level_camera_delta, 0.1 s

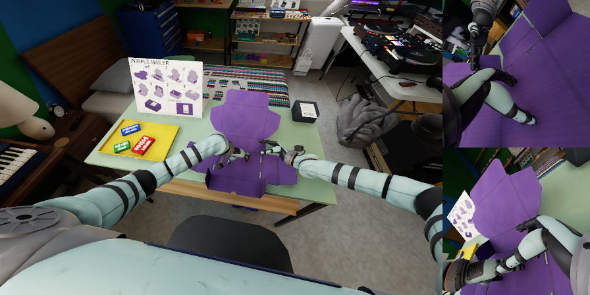R 173 536 381, -97 14 18, 22 36 91, 81, tips 13 -8 104, 17 86 105, 7 89 104. L 75 628 360, 1 100 8, -98 2 -18, 78, tips 13 7 104, 18 -83 105, 4 -83 105. Base. Head 10 52. Camera 642, -1 82 58, 100 1 0

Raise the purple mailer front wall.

R496508477501501503499t500500500i500501500m494494502 L499508500499500500485t501492502i500500500m498498501 B500500500
